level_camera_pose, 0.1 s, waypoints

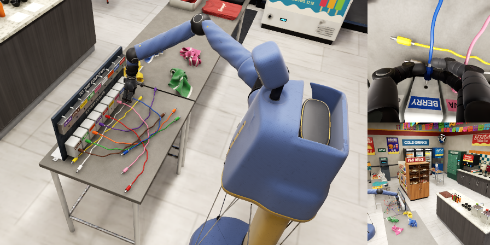R -237 1498 1695, -8 100 2, -28 0 -96, 8, tips 0 -16 157, 15 13 159, -15 16 159. Base. Camera 1547, 5 71 71, 100 -8 0
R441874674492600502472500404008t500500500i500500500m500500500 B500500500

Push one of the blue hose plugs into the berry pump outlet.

R438874674491599504471501404000t500521485i500482489m500480488
